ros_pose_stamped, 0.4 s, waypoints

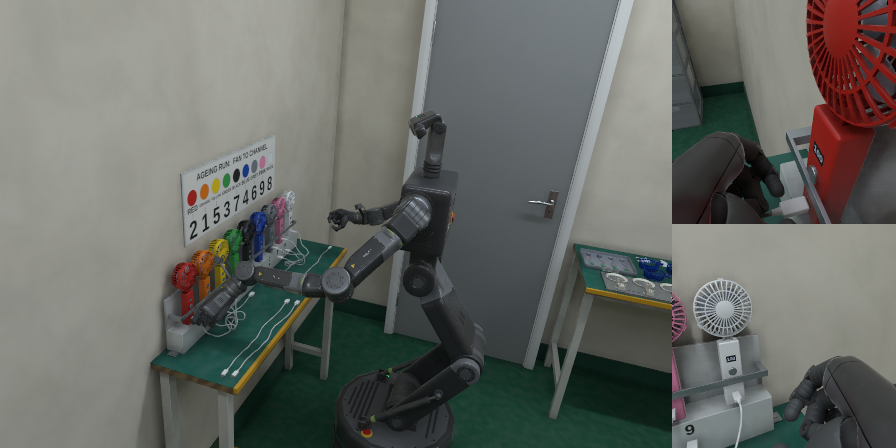R 439 -247 160, 67 33 -67, 67 -66 34, 9, tips 17 29 106, 18 65 108, 6 43 74, -10 40 66, -21 39 59. L 611 557 95, 59 1 -81, 1 -100 0, 9, tips 17 -30 107, 18 -65 108, 7 -44 74, -10 -40 66, -21 -39 59. Base. Camera -190 1722 1023, 27 -88 -38, -95 -32 7
right_pose: {position: {x: 0.4392, y: -0.2469, z: 0.1600}, orientation: {x: 0.815, y: 0.411, z: 0.408, w: 0.002}}
right_gripper: {position: 0.0093}
right_thumb: {thumb_x: 0.0171, thumb_y: 0.0295, thumb_z: 0.1063}
right_index: {index_x: 0.0179, index_y: 0.0646, index_z: 0.1076}
right_middle: {middle_x: 0.0059, middle_y: 0.0431, middle_z: 0.0737}
right_ring: {ring_x: -0.0097, ring_y: 0.0399, ring_z: 0.0657}
right_little: {little_x: -0.0215, little_y: 0.0389, little_z: 0.0594}
left_pose: {position: {x: 0.6115, y: 0.5567, z: 0.0951}, orientation: {x: -0.950, y: -0.006, z: -0.312, w: 0.002}}
left_gripper: {position: 0.0094}
left_thumb: {thumb_x: 0.0172, thumb_y: -0.0298, thumb_z: 0.1065}
left_index: {index_x: 0.0179, index_y: -0.0647, index_z: 0.1075}
left_middle: {middle_x: 0.0066, middle_y: -0.0437, middle_z: 0.0737}
left_ring: {ring_x: -0.0100, ring_y: -0.0399, ring_z: 0.0661}
left_little: {little_x: -0.0213, little_y: -0.0388, little_z: 0.0594}
base: {forward: 0.0000, left: 0.0000, turn_left: 0.000}

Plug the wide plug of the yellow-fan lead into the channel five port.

right_pose: {position: {x: 0.4387, y: -0.2466, z: 0.1603}, orientation: {x: 0.818, y: 0.405, z: 0.408, w: 0.001}}
right_gripper: {position: 0.0096}
right_thumb: {thumb_x: 0.0168, thumb_y: 0.0295, thumb_z: 0.1062}
right_index: {index_x: 0.0176, index_y: 0.0648, index_z: 0.1074}
right_middle: {middle_x: 0.0058, middle_y: 0.0433, middle_z: 0.0728}
right_ring: {ring_x: -0.0097, ring_y: 0.0399, ring_z: 0.0658}
left_pose: {position: {x: 0.6152, y: 0.5565, z: 0.0894}, orientation: {x: -0.950, y: -0.011, z: -0.312, w: 0.003}}
left_gripper: {position: 0.0091}
left_index: {index_x: 0.0178, index_y: -0.0645, index_z: 0.1074}
left_middle: {middle_x: 0.0066, middle_y: -0.0437, middle_z: 0.0738}
left_ring: {ring_x: -0.0101, ring_y: -0.0400, ring_z: 0.0663}
left_little: {little_x: -0.0210, little_y: -0.0389, little_z: 0.0594}
base: {forward: 0.0000, left: -0.0002, turn_left: 0.000}
